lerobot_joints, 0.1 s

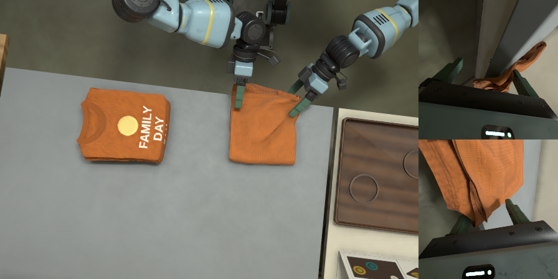R joints 118 12 -118 110 -151 81 26, 539 -22 820, 76 0 -65, 65 0 76, 74. L joints 54 47 -51 116 -151 39 137, 529 142 776, 65 -51 -56, 65 1 76, 108. Torso joints 381. Base. Camera 808 -81 2002, -11 -1 -99, -12 99 0
{"right_j1.pos": 117.9, "right_j2.pos": 12.3, "right_j3.pos": -117.6, "right_j4.pos": 109.6, "right_j5.pos": -150.6, "right_j6.pos": 80.9, "right_j7.pos": 26.0, "right_grip.pos": 67, "left_j1.pos": 53.7, "left_j2.pos": 46.9, "left_j3.pos": -50.9, "left_j4.pos": 115.6, "left_j5.pos": -151.2, "left_j6.pos": 38.8, "left_j7.pos": 137.4, "left_grip.pos": 98, "t1.pos": 381.3, "forward.pos": 0.0, "left.pos": 0.0, "turn_left.pos": 0.0}

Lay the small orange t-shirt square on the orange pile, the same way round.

{"right_j1.pos": 118.5, "right_j2.pos": 12.5, "right_j3.pos": -117.3, "right_j4.pos": 111.1, "right_j5.pos": -150.8, "right_j6.pos": 82.2, "right_j7.pos": 26.5, "right_grip.pos": 56, "left_j1.pos": 54.0, "left_j2.pos": 46.8, "left_j3.pos": -51.1, "left_j4.pos": 115.3, "left_j5.pos": -150.6, "left_j6.pos": 39.1, "left_j7.pos": 137.3, "left_grip.pos": 98, "t1.pos": 381.2, "forward.pos": 0.1, "left.pos": 0.0, "turn_left.pos": 0.0}
